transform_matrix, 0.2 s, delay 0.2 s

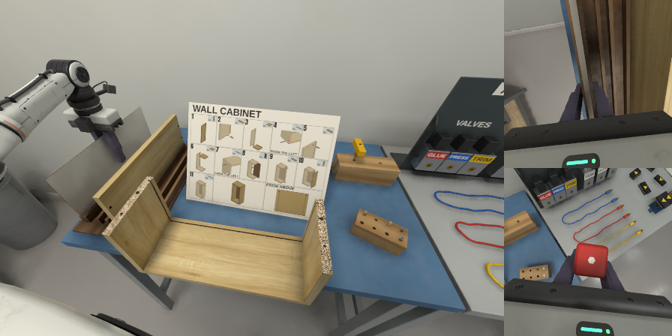R 480 -423 276, 43 -26 -86, -50 -86 0, 42. L 478 613 90, -1 2 -100, 18 -98 -2, 24. Base. Camera 149 27 503, 70 24 -68, 33 -94 0
right matrix: 0.748 -0.504 0.432 0.480 -0.435 -0.864 -0.255 -0.423 0.502 0.003 -0.865 0.276; gripper: 0.042
left matrix: 0.984 0.176 -0.008 0.478 0.176 -0.984 0.021 0.613 -0.004 -0.022 -1.000 0.090; gripper: 0.024
base: 0.000 0.000 0.000

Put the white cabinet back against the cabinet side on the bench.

right matrix: 0.747 -0.504 0.433 0.479 -0.435 -0.864 -0.256 -0.422 0.503 0.003 -0.864 0.277; gripper: 0.032
left matrix: 0.984 0.177 -0.004 0.478 0.177 -0.984 0.023 0.613 0.000 -0.023 -1.000 0.069; gripper: 0.000
